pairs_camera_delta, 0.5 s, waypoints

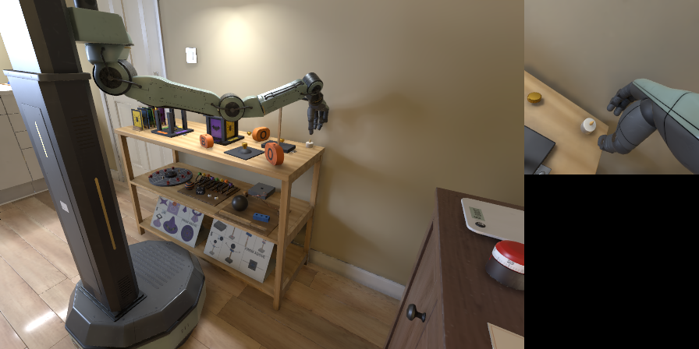R 256 -225 1237, 2 87 49, 52 -43 74, 56, tips 20 19 149, 30 93 150, 8 94 150, -13 49 80. Base. Camera 1185, 3 -91 -42

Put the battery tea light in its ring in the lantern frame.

position x=+0 y=+12 z=+5 grip=+1 thumb thumb_x=+0 thumb_y=+0 thumb_z=+0 index index_x=+0 index_y=+0 index_z=+0 middle middle_x=+0 middle_y=+0 middle_z=+0 ring ring_x=+0 ring_y=+0 ring_z=+0
